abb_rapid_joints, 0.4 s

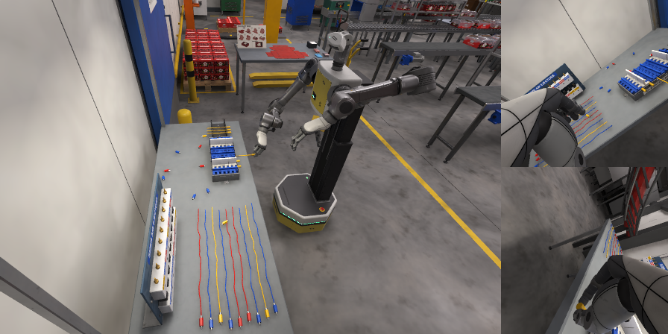R joints 38 7 -60 101 22 -65 -22, 551 176 58, 49 1 -87, -3 100 0, 0, tips 17 39 134, 17 62 135, 7 47 74, -11 37 68. L joints 48 140 -54 132 113 -36 16, 404 540 403, 0 0 -100, -100 0 0, 104, tips 9 10 133, 25 -112 135, 6 -113 135, -11 -113 131. Torso joints 817. Base. Camera 834 1368 1066, -16 -72 -68, -99 16 5
T_ROB_R: MoveAbsJ [37.9,6.8,-59.7,100.7,22.0,-64.8,-21.8], vmax, fine, tool0;
T_ROB_R: g_MoveTo 0.0;
T_ROB_R: Set_thumb [16.7,39.0,133.6];
T_ROB_R: Set_index [17.2,61.7,135.1];
T_ROB_R: Set_middle [6.9,47.4,74.2];
T_ROB_R: Set_ring [-11.0,37.4,68.3];
T_ROB_L: MoveAbsJ [48.4,140.0,-53.7,132.1,113.4,-35.8,15.6], vmax, fine, tool0;
T_ROB_L: g_MoveTo 103.7;
T_ROB_L: Set_thumb [8.8,10.0,133.1];
T_ROB_L: Set_index [24.9,-112.4,134.9];
T_ROB_L: Set_middle [6.5,-112.6,135.3];
T_ROB_L: Set_ring [-11.3,-113.2,131.3];
Set_torso [817.3];
Set_base [0.0,0.0,0.0];

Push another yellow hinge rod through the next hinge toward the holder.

T_ROB_R: MoveAbsJ [44.2,6.5,-56.6,89.8,29.7,-58.6,-26.9], vmax, fine, tool0;
T_ROB_R: g_MoveTo 0.4;
T_ROB_R: Set_thumb [19.5,55.2,128.0];
T_ROB_R: Set_index [20.1,46.6,128.8];
T_ROB_R: Set_middle [6.8,47.4,74.0];
T_ROB_R: Set_ring [-11.1,38.0,68.0];
T_ROB_L: MoveAbsJ [48.5,140.1,-53.8,132.2,113.5,-35.8,15.5], vmax, fine, tool0;
